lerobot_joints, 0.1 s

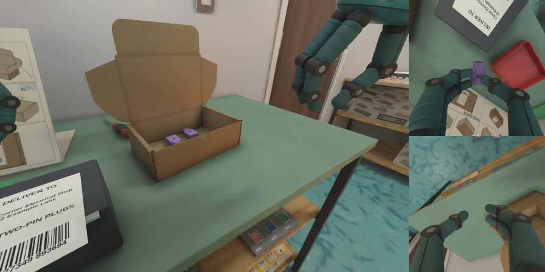R joints 84 81 -55 136 86 -84 -14, 397 -207 166, 20 7 -98, -1 100 7, 30, tips 0 -24 145, 12 23 146, -12 23 147. L joints 84 78 -62 129 86 -94 43, 395 254 129, 4 13 -99, -89 46 2, 14, tips 0 16 143, 12 -16 145, -12 -16 145. Torso joints 438. Base. Head -7 28. Camera 195 -11 224, 88 -10 -47, -12 -99 0
{"right_j1.pos": 84.2, "right_j2.pos": 81.2, "right_j3.pos": -55.2, "right_j4.pos": 135.7, "right_j5.pos": 86.5, "right_j6.pos": -83.6, "right_j7.pos": -14.4, "right_grip.pos": 24, "right_thumb_x.pos": 0.0, "right_thumb_y.pos": -24.0, "right_thumb_z.pos": 145.1, "right_index_x.pos": 11.5, "right_index_y.pos": 22.7, "right_index_z.pos": 146.1, "right_middle_x.pos": -11.5, "right_middle_y.pos": 22.9, "right_middle_z.pos": 146.8, "left_j1.pos": 84.4, "left_j2.pos": 77.6, "left_j3.pos": -62.0, "left_j4.pos": 128.8, "left_j5.pos": 86.1, "left_j6.pos": -93.8, "left_j7.pos": 43.4, "left_grip.pos": 11, "left_thumb_x.pos": 0.0, "left_thumb_y.pos": 15.6, "left_thumb_z.pos": 143.0, "left_index_x.pos": 11.5, "left_index_y.pos": -15.7, "left_index_z.pos": 144.5, "left_middle_x.pos": -11.5, "left_middle_y.pos": -15.6, "left_middle_z.pos": 144.8, "t1.pos": 438.0, "forward.pos": 0.0, "left.pos": 0.0, "turn_left.pos": 0.0, "pan.pos": -6.8, "tilt.pos": 28.0}

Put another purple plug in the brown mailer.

{"right_j1.pos": 84.2, "right_j2.pos": 81.3, "right_j3.pos": -55.1, "right_j4.pos": 135.8, "right_j5.pos": 86.6, "right_j6.pos": -83.6, "right_j7.pos": -14.5, "right_grip.pos": 24, "right_thumb_x.pos": 0.0, "right_thumb_y.pos": -24.6, "right_thumb_z.pos": 145.2, "right_index_x.pos": 11.5, "right_index_y.pos": 22.3, "right_index_z.pos": 146.0, "right_middle_x.pos": -11.5, "right_middle_y.pos": 23.2, "right_middle_z.pos": 146.1, "left_j1.pos": 87.9, "left_j2.pos": 67.3, "left_j3.pos": -63.1, "left_j4.pos": 125.0, "left_j5.pos": 84.2, "left_j6.pos": -96.7, "left_j7.pos": 43.4, "left_grip.pos": 0, "left_thumb_x.pos": 0.0, "left_thumb_y.pos": 12.5, "left_thumb_z.pos": 141.8, "left_index_x.pos": 11.5, "left_index_y.pos": -13.4, "left_index_z.pos": 143.7, "left_middle_x.pos": -11.5, "left_middle_y.pos": -13.3, "left_middle_z.pos": 144.0, "t1.pos": 438.0, "forward.pos": 0.0, "left.pos": -0.1, "turn_left.pos": 0.0, "pan.pos": -6.8, "tilt.pos": 28.0}
